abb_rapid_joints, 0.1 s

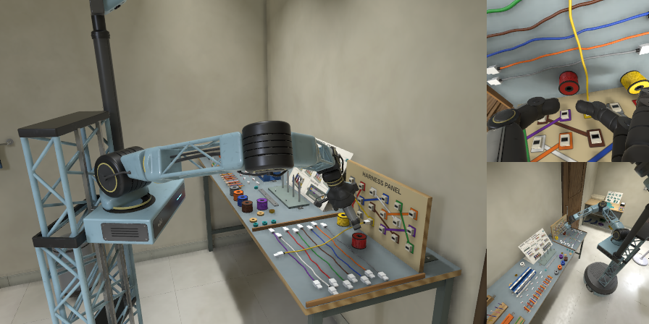R joints 27 75 72 103 -102 58 -15, 803 246 102, 40 11 -91, -14 99 5, 25, tips 0 -25 158, 30 124 158, 0 23 160, -30 125 157. Torso joints 566. Base. Camera 555 -997 719, -12 95 -29, 99 11 -4
MoveAbsJ [26.8,74.6,72.1,102.5,-102.1,57.9,-15.4], vmax, fine, tool0;
g_MoveTo 25.1;
Set_thumb [0.0,-25.3,157.9];
Set_index [30.3,124.0,157.7];
Set_middle [0.0,23.1,159.8];
Set_ring [-30.3,124.8,156.7];
Set_torso [565.9];
Set_base [0.0,0.0,0.0];

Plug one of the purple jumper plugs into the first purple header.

MoveAbsJ [29.9,72.5,71.5,109.0,-105.1,63.5,4.3], vmax, fine, tool0;
g_MoveTo 24.3;
Set_thumb [0.0,-25.4,157.8];
Set_index [30.3,124.9,157.2];
Set_middle [0.0,22.8,159.6];
Set_ring [-30.3,124.1,157.2];
